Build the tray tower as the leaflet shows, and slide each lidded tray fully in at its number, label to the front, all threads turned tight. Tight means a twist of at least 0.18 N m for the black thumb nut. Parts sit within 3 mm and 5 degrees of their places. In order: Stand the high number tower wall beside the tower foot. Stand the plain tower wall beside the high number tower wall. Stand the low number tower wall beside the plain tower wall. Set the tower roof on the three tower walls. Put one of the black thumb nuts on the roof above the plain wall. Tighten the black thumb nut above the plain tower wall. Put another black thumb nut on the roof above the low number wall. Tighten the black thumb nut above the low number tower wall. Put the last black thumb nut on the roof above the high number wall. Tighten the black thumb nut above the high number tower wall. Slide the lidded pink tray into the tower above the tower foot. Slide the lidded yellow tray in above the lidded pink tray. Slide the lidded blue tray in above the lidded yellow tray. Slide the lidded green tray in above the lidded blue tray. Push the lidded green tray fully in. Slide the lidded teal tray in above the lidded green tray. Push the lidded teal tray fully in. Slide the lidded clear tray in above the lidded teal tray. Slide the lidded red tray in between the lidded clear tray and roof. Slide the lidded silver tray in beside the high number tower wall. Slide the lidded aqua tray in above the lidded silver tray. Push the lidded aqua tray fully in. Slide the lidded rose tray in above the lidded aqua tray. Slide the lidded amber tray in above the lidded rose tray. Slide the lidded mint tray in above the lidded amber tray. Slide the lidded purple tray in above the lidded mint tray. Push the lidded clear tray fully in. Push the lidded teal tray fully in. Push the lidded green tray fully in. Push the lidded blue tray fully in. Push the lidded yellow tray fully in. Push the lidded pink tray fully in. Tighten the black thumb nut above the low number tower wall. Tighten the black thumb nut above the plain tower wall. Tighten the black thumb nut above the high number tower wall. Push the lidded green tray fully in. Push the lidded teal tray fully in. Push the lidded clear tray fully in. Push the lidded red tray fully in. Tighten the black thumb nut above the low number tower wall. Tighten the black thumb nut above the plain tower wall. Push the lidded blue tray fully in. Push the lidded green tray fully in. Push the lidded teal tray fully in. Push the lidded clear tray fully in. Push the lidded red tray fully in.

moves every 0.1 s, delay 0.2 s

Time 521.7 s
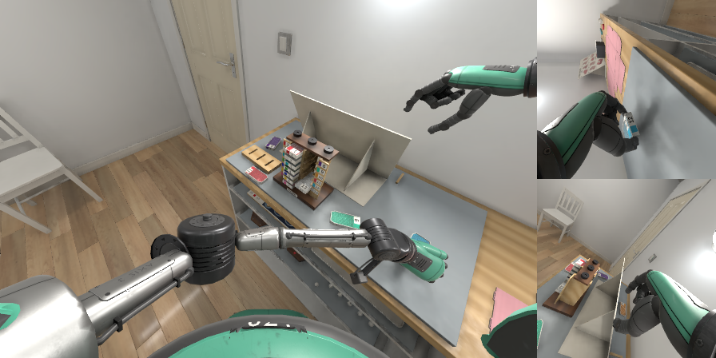C548 R584553344478594526440466572035t515512624i515581625m507544574r490540566l479539560e625519233 L594624294551570550430500571027t515483624i515425625m506456568r491460561l479460555e472578283 E500545

hold
L500498500
L501493499m500499498r499499499l500499499
L501486499501500499500
L500476499
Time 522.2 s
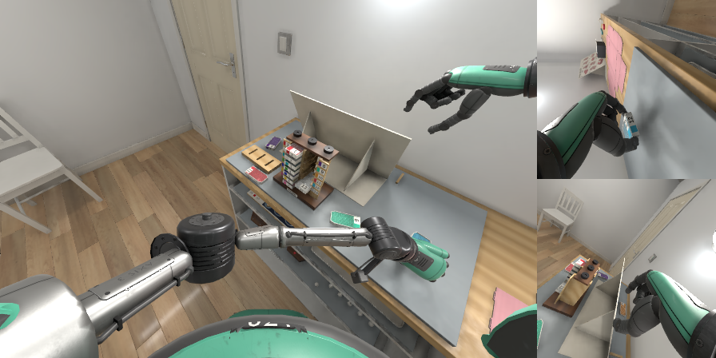C548 R584553344478594526440466572035t515512624i515581625m507544574r490540566l479539560e625519233 L594623294551570550430500571027t515483624i515425625m506456564r491459557l479459552e472578283 E500545

L496468500501500499500r500498499
L486464501501500499500
L475466504501499499500e475489519
L464474507501499499500e464486522
L455482509501500499500e455490518
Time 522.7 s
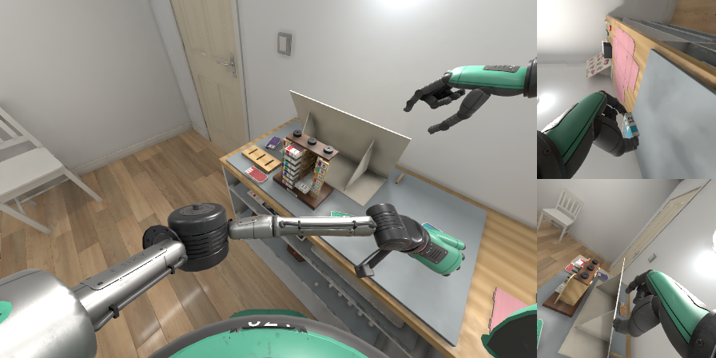C548 R584553344478594526440466572035t515512624i515581625m507544574r490540566l479539560e625519233 L590608294552568552430500571028t515483624i515425625m506455563r490457556l478458551e468576287 E500545

L450489510501500499500
L448493510501500499500
L448496511501500499500
L448498512501500499500e447501495
L448500513501500499500
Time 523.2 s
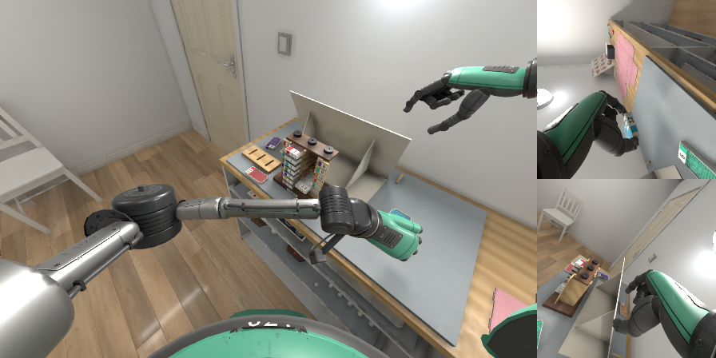C548 R584553344478594526440466572035t515512624i515581625m507544574r490540566l479539560e625520233 L566600299553565554429500571028t515483624i515425625m506455563r490457556l478458551e444572295 E500545

L448502515
L449503518501499499500
L451505521
L455508525501500499500
L459511530501500499500
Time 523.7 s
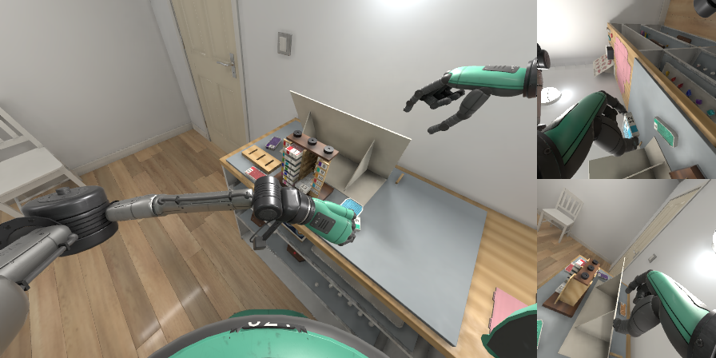C548 R584553344478594526440466572035t515512624i515581625m507544574r490540566l479539560e625519233 L538600307554563555429500570027t515483624i515425625m506455563r490457556l478458551e416569291 E500545

L464514536
L469516539501499499500
L475517537502500499500
L480516533
L487511525501500500500
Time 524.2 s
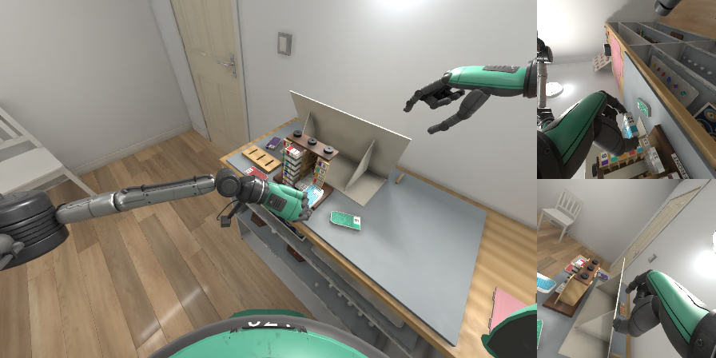C548 R584553344478594526440466572035t515512624i515581625m507544574r490540566l479539560e625519233 L518607325555561557428500570028t515483624i515426625m506455563r490457556l478458551e401564284 E500545

L493507515t500479496i503521495
L497503507
hold
hold
hold
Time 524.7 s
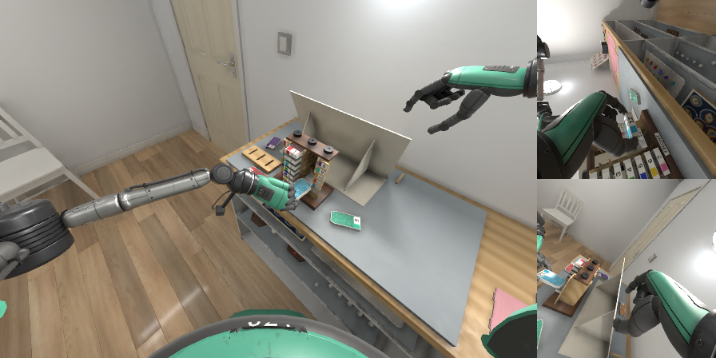C548 R584553344478594526440466572035t515512624i515581625m507544574r490540566l479539560e625519233 L513611335556560557429500570027t514483624i516425625m506455563r490457556l478458551e401568282 E500545

L497501503498498501500
L495501506496496503500
L496501505497497503500
hold
hold
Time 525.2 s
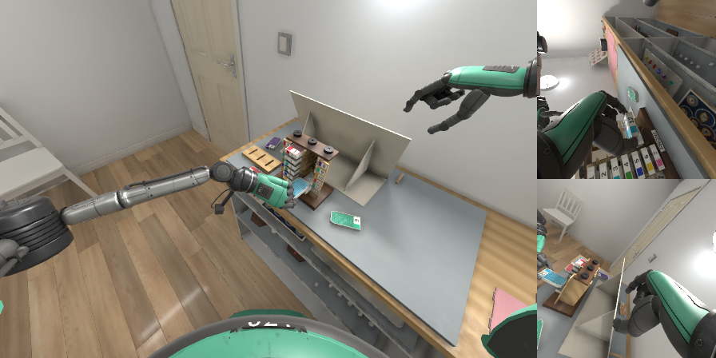C548 R584553344478594526440466572035t515512624i515581625m507544574r490540566l479539560e625519233 L512612336552564557426500567027t514483624i516425625m506455563r490457556l478458551e401567283 E500545

Lt503479496
hold
L503499502
L506499505
L509499507500500501500
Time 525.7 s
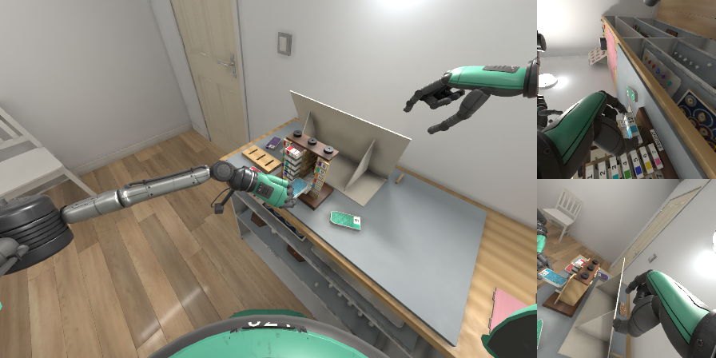C548 R584553344478594526440466572035t515512624i515581625m507544574r490540566l479539560e625519233 L512612336552564557426500567027t515483624i516426625m506455563r490457556l478458551e401566283 E500545

L510500508
L508500507
L505499505
L503499503
hold
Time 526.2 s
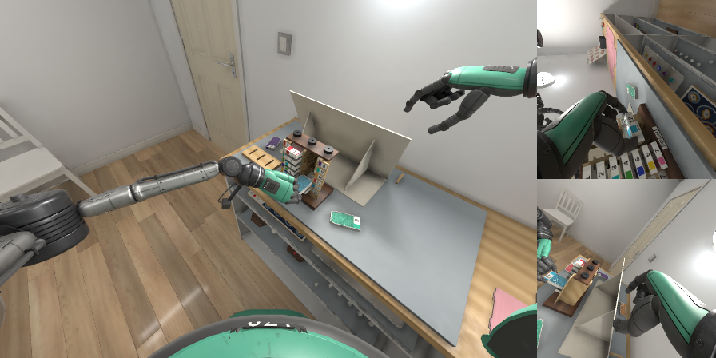C548 R584553344478594526440466572035t515512624i515581625m507544574r490540566l479539560e625519233 L516612340551565557426499567027t515483624i516426625m506455563r490457556l478458551e406567286 E500545

hold
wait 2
L502500502
L505500505
L510500510
L512500512
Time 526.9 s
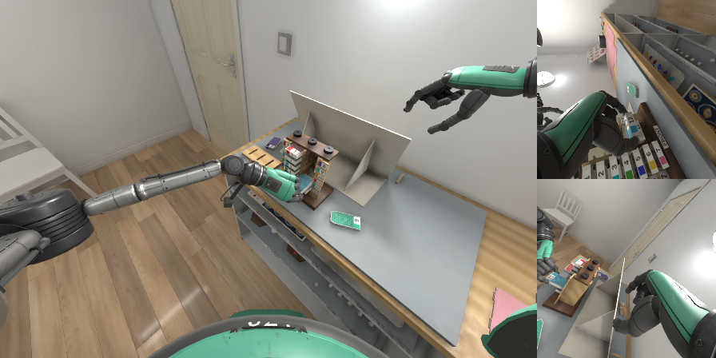C548 R584553344478594526440466572035t515512624i515581625m507544574r490540566l479539560e625519233 L517612341551565557426499567027t515483624i516426625m506455563r490457556l478458551e407567287 E500545

L510501510
L507501506t502484498i501516497
L503500503t500495499i500506499
Lt500501500i500499500
Lt500501500
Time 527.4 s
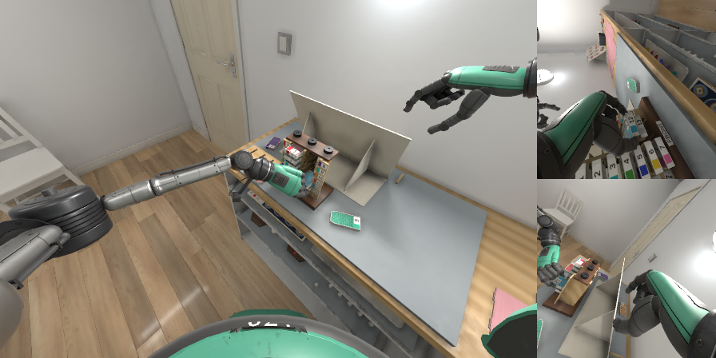C548 R584553344478594526440466572035t515512624i515581625m507544574r490540566l479539560e625519233 L522613346551565557426499567028t515483625i516425625m506455563r490457556l478458551e413568290 E500545

Lt500501500i501498500
Lt500502500i500498500
Lt500505500i500494500m500500502r500501501l500501501
Lt500505500m500501506r500501502l500502504
Lm500502507r500502506l500501503
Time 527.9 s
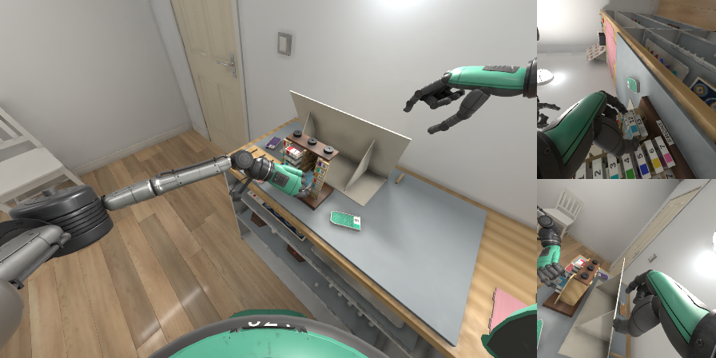C548 R584553344478594526440466572035t515512624i515581625m507544574r490540566l479539560e625519233 L522613346551565557426499567032t515486624i516422625m506455563r490457556l478458551e414568290 E500545

Lt500501500i499498500m500501507r500501504l501501505
Lm500500506
Lr500502503l501501504
Lr500502503
Lm500500501r500501503l500500502
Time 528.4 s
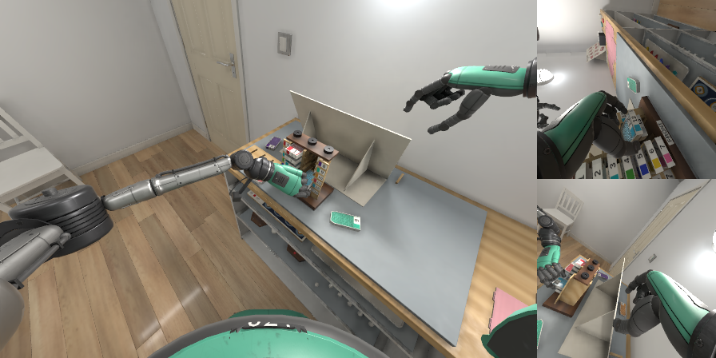C548 R584553344478594526440466572035t515512624i515581625m507544574r490540566l479539560e625519233 L522613346551565557426499567038t515490625i515417626m506457573r490459561l479460557e414568290 E500545

L499499499r500500502
L496501496l500500501
L493502493r500499501e491497497
L491504489r500499501
L491504486500501500500
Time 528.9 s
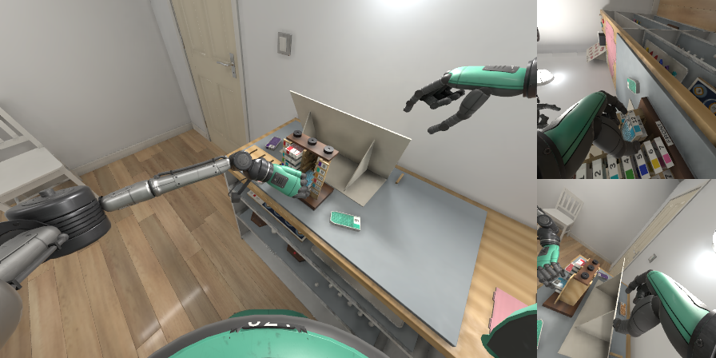C548 R584553344478594526440466572035t515512624i515581625m507544574r490540566l479539560e625519233 L521613345551565557426499567038t515490625i515417626m506457574r490461565l479461559e413568289 E500545

L498505485500503500500
L507502487500504499500
L512501493499503500500
L513500501500502500500
L512498507
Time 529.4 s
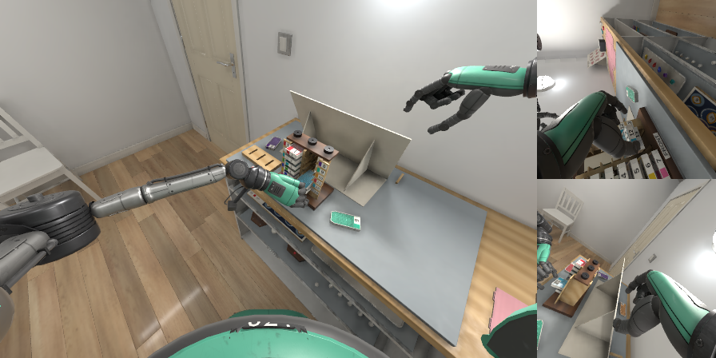C548 R584553344478594526440466572035t515512624i515581625m507544574r490540566l479539560e625519233 L521615338554564555429500570038t515490625i515417626m506457574r490460566l479461560e409569287 E500545

L510497509
L509496509
L509497508
L505498505
L502499502500500500500
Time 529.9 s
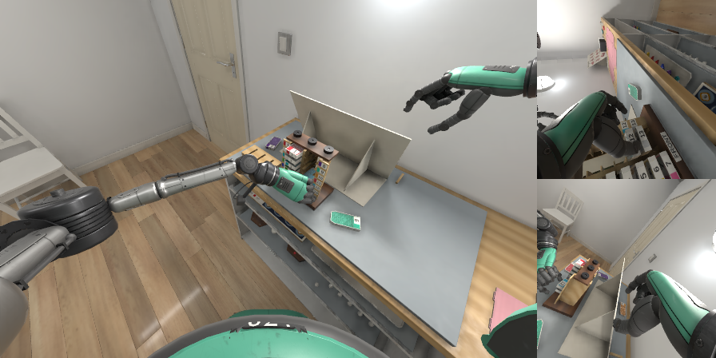C548 R584553344478594526440466572035t515512624i515581625m507544574r490540566l479539560e625519233 L527614342554564554430500571038t515490625i515417626m506457574r490460566l479461560e415569290 E500545

L500499501
L499499499t497499500
L497500498t496499500
L495500495
L490496490t499500500
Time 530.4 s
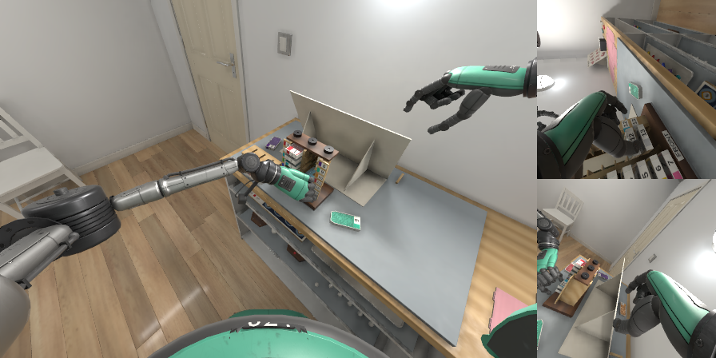C548 R584553344478594526440466572035t515512624i515581625m507544574r490540566l479539560e625519233 L527613342554564554429500571038t515489625i515417626m506457574r490460566l479461560e416569290 E500545

L486493486t501501500e482493495
L486492486
L489493489
L494496494
hold
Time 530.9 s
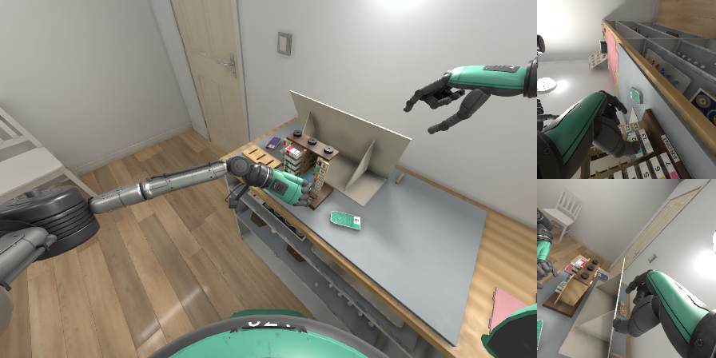C548 R584553344478594526440466572035t515512624i515581625m507544574r490540566l479539560e625519233 L521611337554564554429500571038t515490625i515417626m506457574r490460566l479461560e409567288 E500545

hold
hold
L497500502499498501500
L492500504497495502500
L486501508494490504500
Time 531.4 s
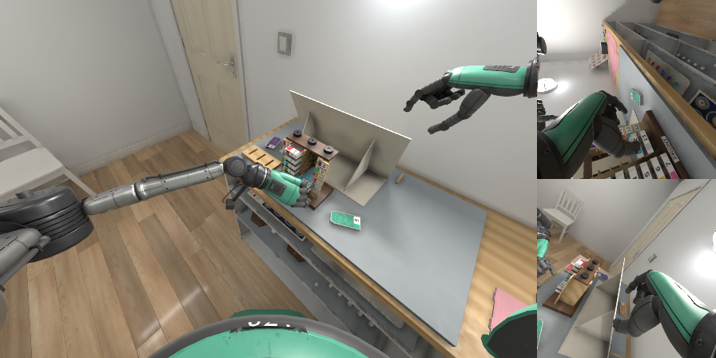C548 R584553344478594526440466572035t515512624i515581625m507544574r490540566l479539560e625519233 L520610336554565554429500571038t515490625i515417626m506457574r490460566l479461560e407566287 E500545

L480502511492485506500
L475503514490482507500t500496500i500505500l500500499
L472503515488480508500t500499500i500501500l501500500
L471503516487479507500i500499500e492483502
L470504517487478506500i500498500e493485501
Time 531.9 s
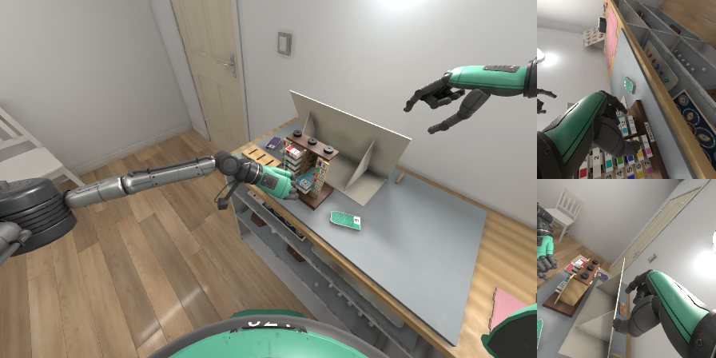C548 R584553344478594526440466572035t515512624i515581625m507544574r490540566l479539560e625519233 L508612342530578554412501548035t515488625i515420626m506457574r490460566l479461559e403559288 E500545

L470504518487478505500e494489500
L470503518486479504500
L470504518486479502500
L471504518486479501500
L470504520486479500500
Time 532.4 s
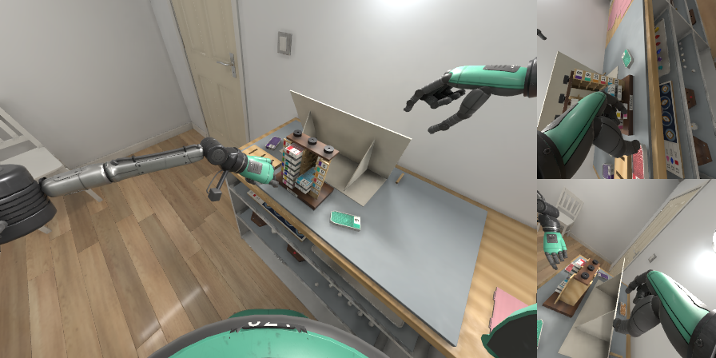C548 R584553344478594526440466572035t515512624i515581625m507544574r490540566l479539560e625519233 L492614350506591541401500514037t515489625i515418626m506457574r490460566l479461560e400554288 E500545

L470504521486479499500
L472504523486479498500
L474504525486479497500
L479504527486479496500
L487504529487479495500e516499511
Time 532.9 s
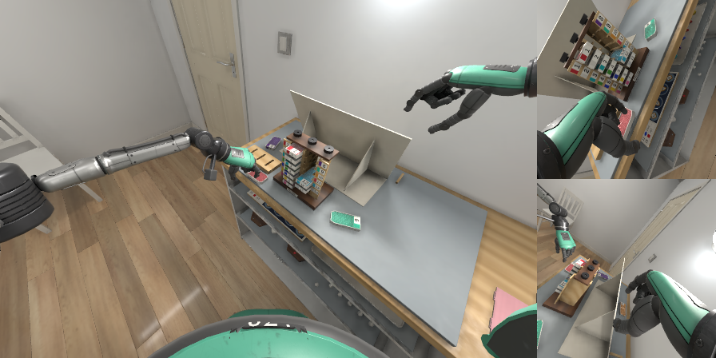C548 R584553344478594526440466572035t515512624i515581625m507544574r490540566l479539560e625519233 L476617361497599516403501474037t515489625i515418626m506457574r490460566l479461560e399554288 E500545

L497503530488479494500
L506501530489479493500
L514502526490481493500
L517500522492483494500
L513500516494488496500
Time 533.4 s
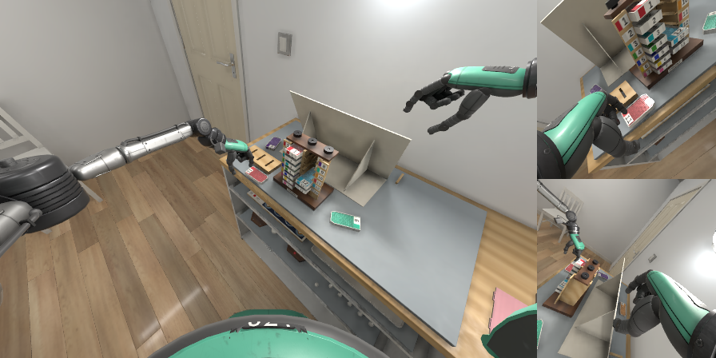C548 R584553344478594526440466572035t515512624i515581625m507544574r490540566l479539560e625519233 L473619375507599492421501439037t515489625i515418626m506457574r490460566l479461560e409555294 E500545

L508499510497492497500
L504499504
hold
hold
L500500500
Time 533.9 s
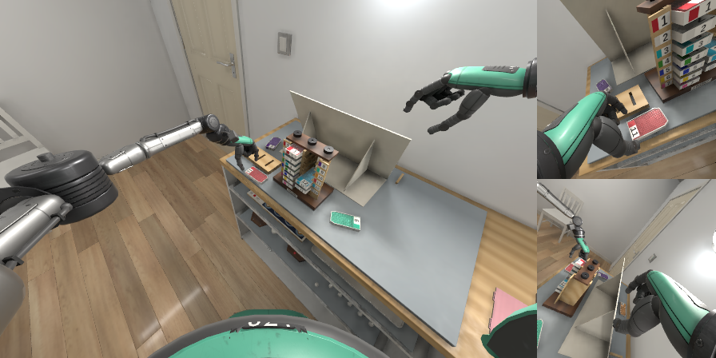C548 R584553344478594526440466572035t515512624i515581625m507544574r490540566l479539560e625519233 L479619381515598486432500427037t515489625i515418626m506457574r490460566l479461560e419556298 E500545

hold
L500504501
L500509503
L499514504
L499518503
L500519501
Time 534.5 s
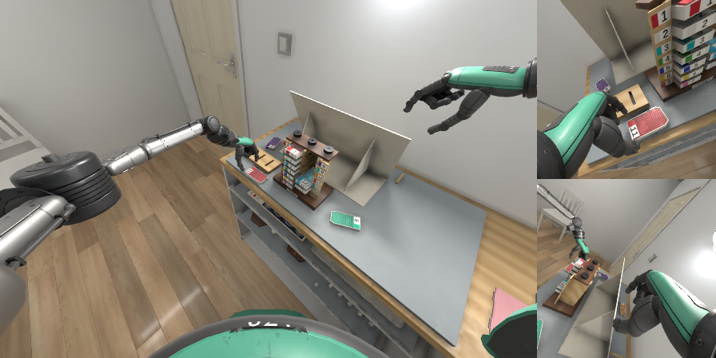C548 R584553344478594526440466572035t515512624i515581625m507544574r490540566l479539560e625519233 L479622382515598486432500427037t515489625i515418626m506457574r490460566l479461560e422557298 E500545

L501516501t500498500i500502500
L501512500t500495500i500505500
L501508499
Lt500496500i500505500
L499501500t500496500i500506500
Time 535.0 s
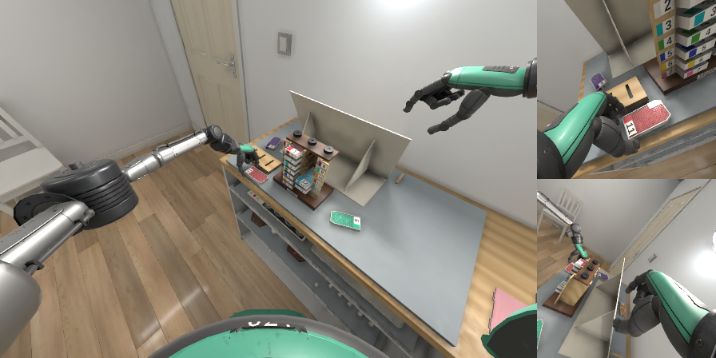C548 R584553344478594526440466572035t515512624i515581625m507544574r490540566l479539560e625519233 L479630383515598486432500427034t515487625i515420626m506457574r490460566l479461560e426561298 E500545

hold
hold
Lt501489498i501512498m500500498r500500498l500500498
Lt501481496i502519496m500500497r500500497
L500498500t502480496i503520495m500500497l500500497
L500495500t502479496i503522495m500500497r500500497
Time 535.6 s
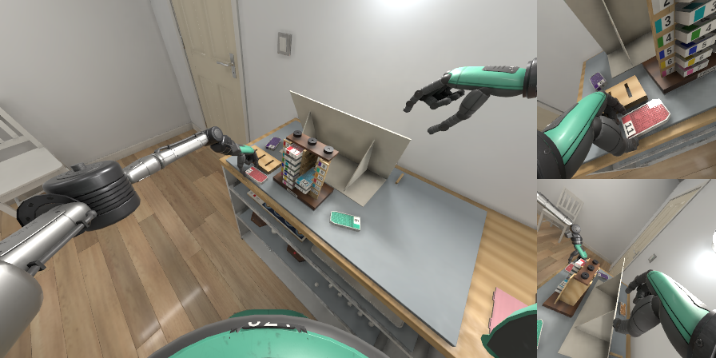C548 R584553344478594526440466572035t515512624i515581625m507544574r490540566l479539560e625519233 L479631383515598486432500427027t515483624i515425626m506457573r490460565l479461559e426561298 E500545

L500488500m500500497r500500497l501500497
L500483500m500500497
L500483500m500500497r500500497l500499498e493490502
L500488499m500500497l500500498e494492502
L500493499m500500497r499500497l500500498
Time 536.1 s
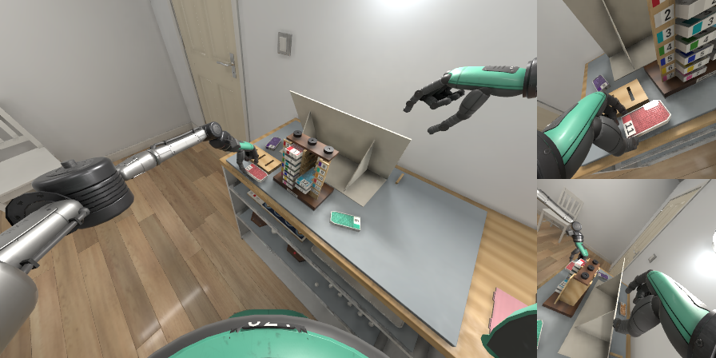C548 R584553344478594526440466572035t515512624i515581625m507544574r490540566l479539560e625519233 L479625383515598486432500427027t515483624i516425625m506457568r491460561l480461555e424560298 E500545

hold
Lm500499498r500499498l500499498
hold
L500499500
L500497500500499499500m500499499r499498499l500499499
L500493500500496499500
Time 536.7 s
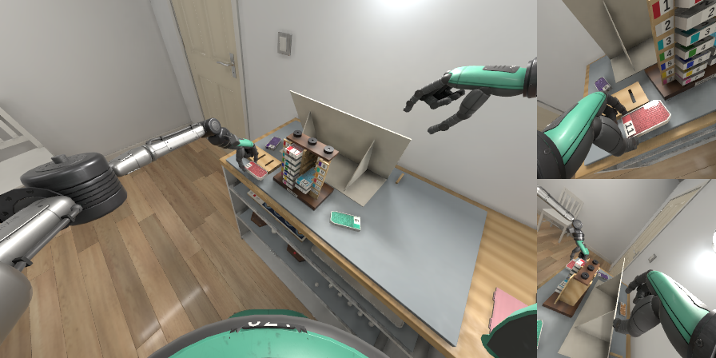C548 R584553344478594526440466572035t515512624i515581625m507544574r490540566l479539560e625519233 L479623382515598486432500427027t515483624i516425625m506456564r491459557l479460551e422557298 E500545

L500487500500492500500
L500481499499488500500
L499477498499485500500
L500476496499483500500
L502477494500483500500e482478496
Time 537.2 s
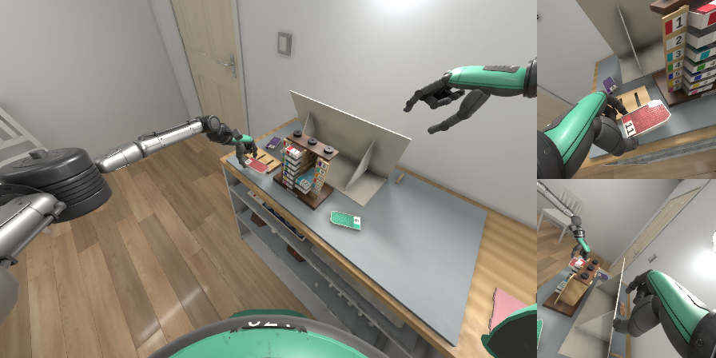C548 R584553344478594526440466572035t515512624i515581625m507544574r490540566l479539560e625519233 L479617382517598488443500418028t515483624i516425625m506455563r490458556l478459551e417554297 E500545

L503479491500483499500e484478497
L503482486499483499500e486483496
L504486482499484500500e487487495
L506488480499483500500
L507492477499482499500
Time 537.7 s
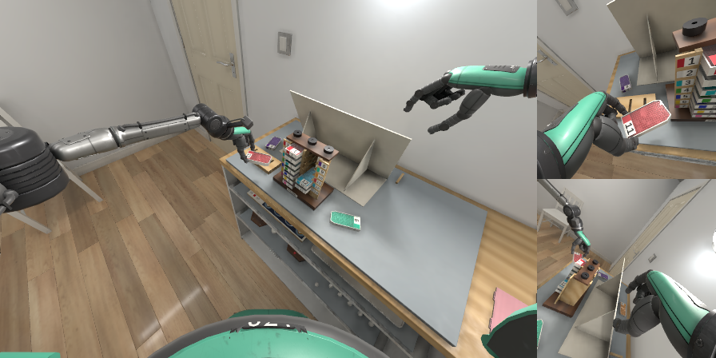C548 R584553344478594526440466572035t515512624i515581625m507544574r490540566l479539560e625520233 L480606378521598493471500404028t515483624i516425625m506455563r490458556l478459551e408544295 E500545

L508492474500481499500
L508495471499479499500
L510495467499477499500
L511496464500475499500e505499503
L512498462500473499500
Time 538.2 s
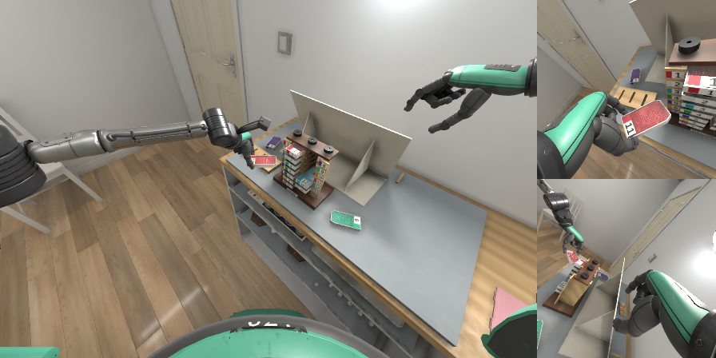C548 R584553344478594526440466572035t515512624i515581625m507544574r490540566l479539560e625519233 L484601364523597501506499400028t515483624i516425625m506455563r490458556l478459551e403541293 E500545

L513499460499472500500
L514501458499472500500
L516501459499474499500e530509513
L519502460499478500500e533509513
L523503463499483500500e537511512
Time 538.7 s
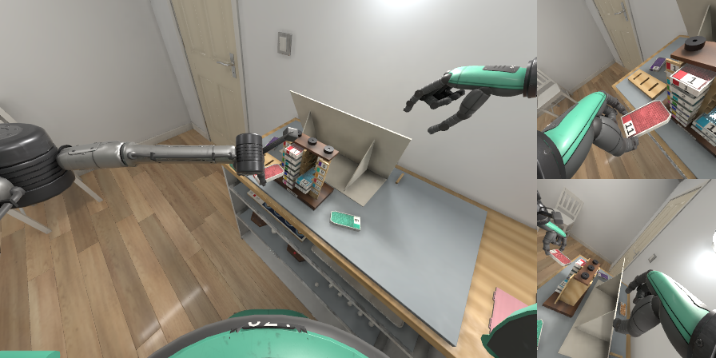C548 R584553344478594526440466572035t515512624i515581625m507544574r490540566l479539560e625519233 L491601344521597513553500415028t515483624i515425625m506455563r490458556l478459551e410543297 E500545

L530505474499490500500e539511510
L534506487499495500500e539510508
L533506501e536506506
L529507511
L521505513
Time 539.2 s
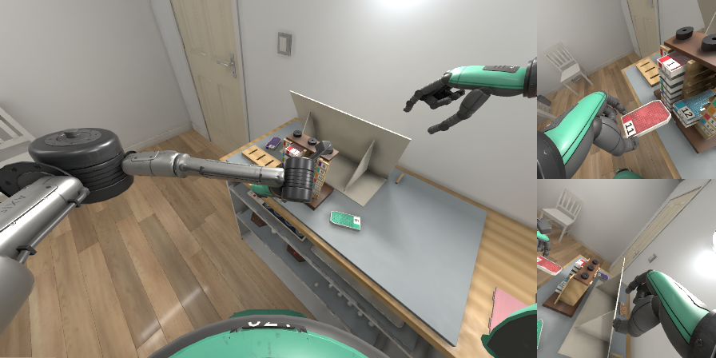C548 R584553344478594526440466572035t515512624i515581625m507544574r490540566l479539560e625519233 L505603331518597517570499429028t515483624i516425625m506455563r490458556l478459551e429548302 E500545

L513503510
L506501506500500500500
hold
hold
hold
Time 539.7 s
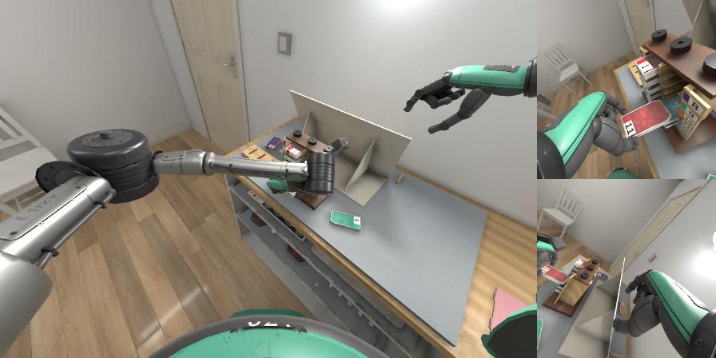C548 R584553344478594526440466572035t515512624i515581625m507544574r490540566l479539560e625519233 L514605336518597517571499429028t515483624i516425625m506455563r490458556l478459551e439550303 E500545

hold
L500500502500500499500
L500500504
L501500507499501499500
L503500508499501499500
L506500508499500499500
L507500507
